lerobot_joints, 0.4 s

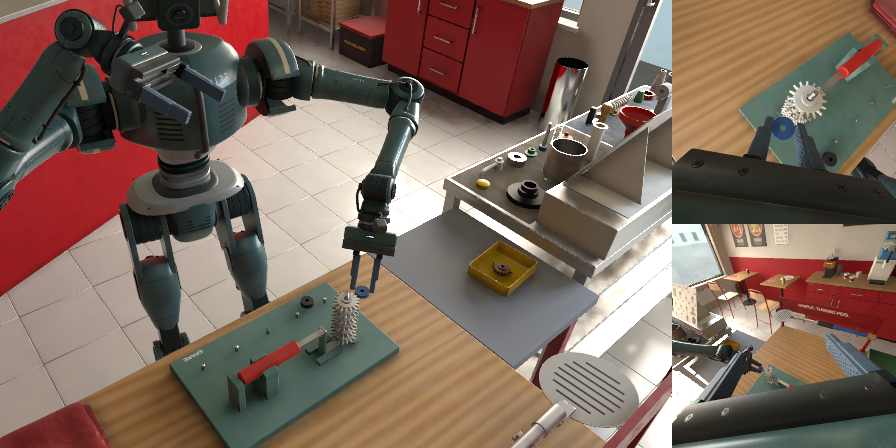R joints 90 40 -35 120 -104 82 26, 438 -87 588, 69 62 -37, 70 -70 14, 110. L joints 80 59 -98 106 -106 40 11, 518 202 145, 43 -38 -82, -66 -75 0, 30. Torso joints 453. Base. Camera 1228 -327 977, -67 43 -61, 50 86 5
{"right_j1.pos": 89.8, "right_j2.pos": 40.1, "right_j3.pos": -35.1, "right_j4.pos": 120.0, "right_j5.pos": -103.6, "right_j6.pos": 82.3, "right_j7.pos": 25.9, "right_grip.pos": 100, "left_j1.pos": 79.9, "left_j2.pos": 59.4, "left_j3.pos": -98.3, "left_j4.pos": 106.2, "left_j5.pos": -106.1, "left_j6.pos": 40.3, "left_j7.pos": 10.9, "left_grip.pos": 27, "t1.pos": 452.7, "forward.pos": 0.0, "left.pos": 0.0, "turn_left.pos": 0.0}

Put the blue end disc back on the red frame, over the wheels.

{"right_j1.pos": 89.9, "right_j2.pos": 40.0, "right_j3.pos": -35.1, "right_j4.pos": 120.0, "right_j5.pos": -103.5, "right_j6.pos": 82.4, "right_j7.pos": 25.9, "right_grip.pos": 100, "left_j1.pos": 85.3, "left_j2.pos": 57.0, "left_j3.pos": -96.6, "left_j4.pos": 109.5, "left_j5.pos": -104.9, "left_j6.pos": 46.6, "left_j7.pos": 16.1, "left_grip.pos": 24, "t1.pos": 452.2, "forward.pos": -0.1, "left.pos": 0.0, "turn_left.pos": 0.0}
